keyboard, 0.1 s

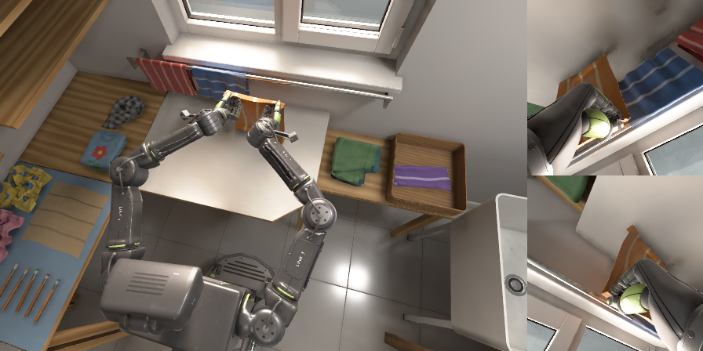R 2 785 606, 25 0 97, -1 100 0, 0, tips 14 38 125, 18 49 125, 4 47 126, -12 47 122, -28 49 110. L -186 787 663, 25 1 97, 1 -100 0, 0, tips 14 -40 125, 22 -48 125, 4 -47 125, -13 -47 122, -28 -49 110. Base. Camera 1887, -6 92 39, 100 7 0

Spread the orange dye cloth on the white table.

R> a2 f9 s7 k1 L> a2 f10 s7 k1
